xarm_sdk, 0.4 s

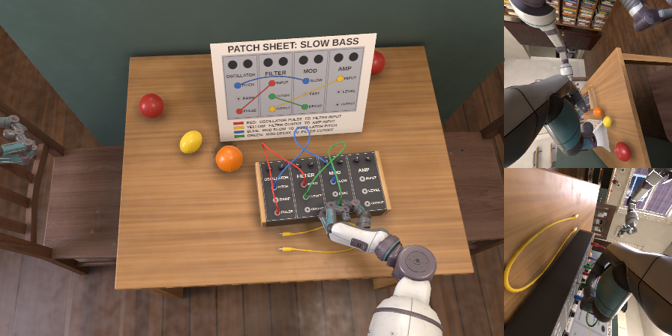R 674 -592 94, 89 27 -38, -28 96 3, 0, tips 26 43 133, 27 67 136, 9 56 78. L 647 152 250, 58 -50 -64, 65 76 0, 12, tips 24 -35 133, 26 -81 135, 9 -55 93. Base. Camera 332 -433 1154, 34 7 -94, 19 -98 0
right.set_servo_cartesian([674.1, -592.4, 93.8, 175.9, 67.8, -167.4])
right.set_gripper_position(0)
right.move_thumb(25.5, 43.1, 133.1)
right.move_index(27.5, 66.6, 136.0)
right.move_middle(8.9, 56.3, 78.2)
left.set_servo_cartesian([647.1, 151.9, 250.1, -180.0, 50.0, 139.6])
left.set_gripper_position(86)
left.move_thumb(23.6, -35.4, 133.4)
left.move_index(25.8, -81.1, 135.0)
left.move_middle(8.7, -54.6, 92.8)
base.move(0.0, 0.0, 0.0)

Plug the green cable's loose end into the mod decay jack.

right.set_servo_cartesian([670.6, -594.1, 83.6, 174.6, 66.1, -168.6])
right.set_gripper_position(3)
right.move_thumb(28.3, 55.1, 127.1)
right.move_index(30.5, 54.6, 128.0)
right.move_middle(8.9, 56.2, 78.4)
left.set_servo_cartesian([647.1, 151.9, 249.9, -180.0, 50.0, 139.7])
left.move_thumb(23.7, -35.5, 133.5)
left.move_index(25.8, -80.9, 135.0)
left.move_middle(8.7, -54.6, 92.9)
